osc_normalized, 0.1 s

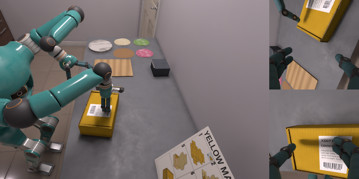R 614 -8 908, 2 21 -98, 4 -98 -21, 86, tips 0 -52 145, 12 52 146, -12 51 146. L 457 98 951, 61 4 -79, -72 -38 -58, 100, tips 0 59 146, 12 -58 147, -12 -58 147. Base. Camera 758 -553 1537, -2 72 -69, 99 11 8

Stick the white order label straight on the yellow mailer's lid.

[-0.068, 0.002, -0.003, 0.000, 0.000, 0.000, -0.36, 0.000, 0.000, 0.000, 0.000, 0.000, 0.000, 0.000, 0.000, 0.000, -0.017, 0.112, 0.019, -0.055, 0.067, 0.049, -0.59, 0.000, 0.000, 0.000, 0.000, 0.000, 0.000, 0.000, 0.000, 0.000, 0.000, 0.000, 0.000]
